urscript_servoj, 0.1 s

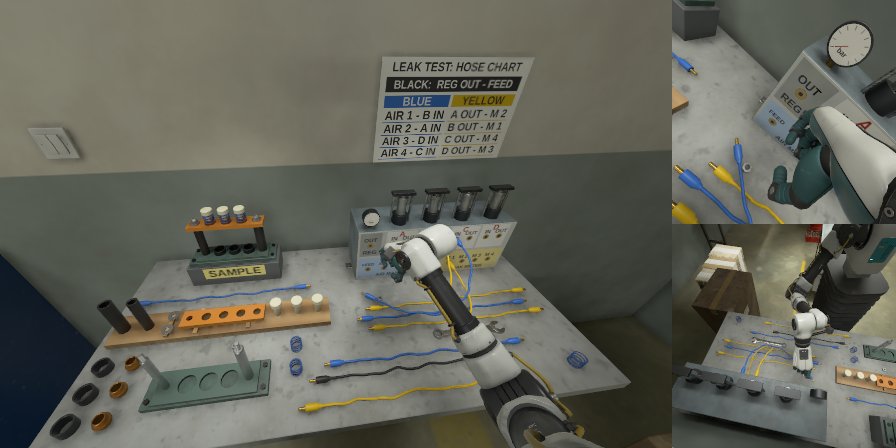R joints 17 37 107 35 -81 15, 511 -386 963, 3 6 -100, 100 -5 3, 18, tips 17 24 107, 17 70 108, 7 44 74, -10 41 66, -21 39 60. Torso joints 378. Base. Head -22 33. Camera 84 -38 1498, 76 -31 -56, -38 -93 0
servoj([0.2915, 0.6467, 1.8718, 0.6160, -1.4069, 0.2533])
rq_move(207)
set_thumb([0.017, 0.024, 0.107])
set_index([0.017, 0.070, 0.108])
set_middle([0.007, 0.044, 0.074])
set_ring([-0.010, 0.041, 0.066])
set_little([-0.021, 0.039, 0.060])
set_torso([0.378])
set_base([0.000, 0.000, 0.0000])
set_head([-0.3847, 0.5779])

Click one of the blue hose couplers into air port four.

servoj([0.2294, 0.6381, 1.8907, 0.5485, -1.3546, 0.5147])
set_thumb([0.016, 0.024, 0.107])
set_index([0.016, 0.071, 0.108])
set_ring([-0.010, 0.041, 0.065])
set_little([-0.022, 0.039, 0.059])
set_base([0.000, 0.000, 0.0002])
